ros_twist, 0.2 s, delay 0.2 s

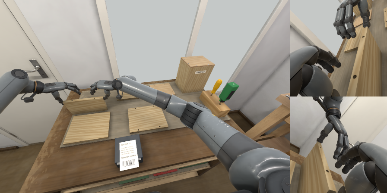R 646 199 141, 17 49 -85, 26 81 52, 58, tips 17 11 124, 27 85 125, 6 85 125, -16 85 121. L 656 370 137, 16 -20 -97, -58 78 -25, 85, tips 16 4 124, 28 -97 125, 6 -98 124, -17 -97 121. Base. Head -8 43. Camera 131 -11 576, 73 -10 -68, -14 -99 0

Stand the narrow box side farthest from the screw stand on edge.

right_twist: {linear: {x: 0.000, y: 0.000, z: 0.000}, angular: {x: 0.00, y: 0.00, z: 0.00}}
right_gripper: {position: 0.043}
right_thumb: {thumb_x: 0.000, thumb_y: 0.000, thumb_z: 0.000}
right_index: {index_x: 0.000, index_y: 0.000, index_z: 0.000}
right_middle: {middle_x: 0.000, middle_y: 0.000, middle_z: 0.000}
right_ring: {ring_x: 0.000, ring_y: 0.000, ring_z: 0.000}
left_twist: {linear: {x: 0.000, y: 0.000, z: 0.000}, angular: {x: 0.00, y: 0.00, z: 0.00}}
left_gripper: {position: 0.069}
left_thumb: {thumb_x: 0.000, thumb_y: 0.000, thumb_z: 0.000}
left_index: {index_x: 0.000, index_y: 0.000, index_z: 0.000}
left_middle: {middle_x: 0.000, middle_y: 0.000, middle_z: 0.000}
left_ring: {ring_x: 0.000, ring_y: 0.000, ring_z: 0.000}
cmd_vel: {linear: {x: 0.000, y: 0.000}, angular: {z: 0.00}}
head: {pan: 0.00, tilt: 0.00}
